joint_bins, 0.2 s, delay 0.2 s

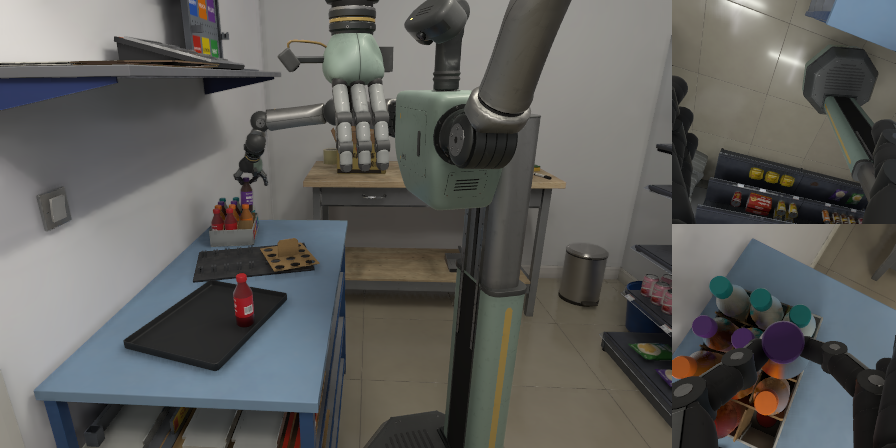R joints 95 69 -103 65 -66 -31 -117, 578 -747 233, 22 -60 -77, -94 -34 0, 17, tips 0 -19 144, 23 87 141, 0 16 146, -23 78 145. L joints 4 147 5 101 -84 57 -165, 385 455 542, 0 0 -100, 0 -100 0, 126, tips 0 76 145, 23 -74 147, 0 -74 147, -23 -74 147. Torso joints 837. Base. Camera 509 1040 636, -16 -93 -32, -98 17 -1

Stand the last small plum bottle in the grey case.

123 128 127 128 133 129 128 5 128 128 128 128 128 128 128 128 128 128 128 128 128 128 128 128 128 128 128 255 128 128 128 128 128 128 128 128 128 128 128 128 128 128 128 128
